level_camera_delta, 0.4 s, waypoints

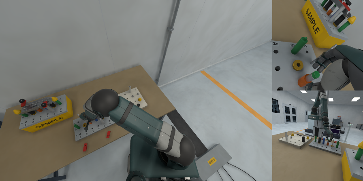R -397 813 287, -2 100 1, -91 -3 41, 37, tips 15 21 124, 24 73 126, 6 73 125. Base. Head 0 54. Camera 898, 0 81 59, 100 0 0

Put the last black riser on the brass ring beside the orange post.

R500492500500500499505t500498500i500502500m500503500 B500500500
